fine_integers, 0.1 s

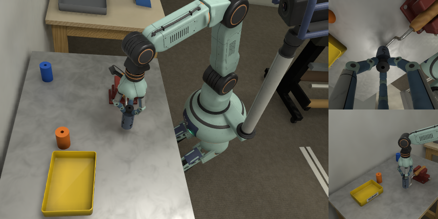R 431 81 141, 0 0 -100, -100 2 0, 26, tips 0 -21 147, 17 10 147, -19 11 147. Base. Camera 706 622 828, -42 -53 -73, -88 42 20
43107,8058,14108,-21980,22416,45,2589,0,-2116,14712,1728,991,14660,-1890,1077,14704,0,0,0

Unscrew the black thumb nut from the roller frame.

43107,8058,14208,-21082,23261,44,3021,0,-2416,14712,2028,1191,14660,-2190,1178,14703,-8,-14,-3
